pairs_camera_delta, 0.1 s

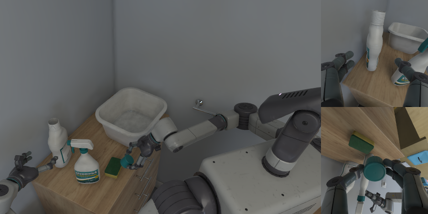R -137 235 996, -68 63 38, 35 73 -59, 42, tips 0 -31 146, 12 27 147, -12 30 146. L -482 206 912, 7 -32 94, 100 8 -5, 92, tips 0 55 145, 12 -54 147, -12 -54 147. Camera 977, 11 -76 -64

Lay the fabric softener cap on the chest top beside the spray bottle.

R: position x=-27 y=+46 z=-13 rotation rx=-3.7 ry=+0.9 rz=+1.3 grip=-15 thumb thumb_x=+0 thumb_y=+6 thumb_z=-1 index index_x=+0 index_y=-1 index_z=+0 middle middle_x=+0 middle_y=-7 middle_z=-1 | L: position x=+0 y=+0 z=+0 thumb thumb_x=+0 thumb_y=+1 thumb_z=+0 index index_x=+0 index_y=+0 index_z=+0 middle middle_x=+0 middle_y=+0 middle_z=+0
